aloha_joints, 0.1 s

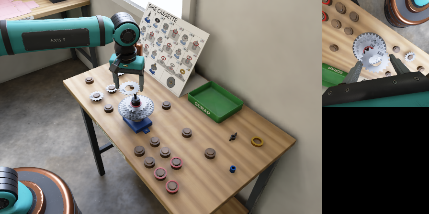R joints 26 -2 98 0 84 -60, 577 -250 178, 0 1 -100, -57 82 1, 79. Base. Camera 97 -847 789, 54 49 -69, 68 -73 0
[0.453, -0.040, 1.716, 0.006, 1.468, -1.056, 0.72, 0.000, 0.000, 0.000]

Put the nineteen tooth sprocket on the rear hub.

[0.483, -0.015, 1.731, -0.001, 1.424, -1.085, 0.63, 0.000, 0.000, 0.000]
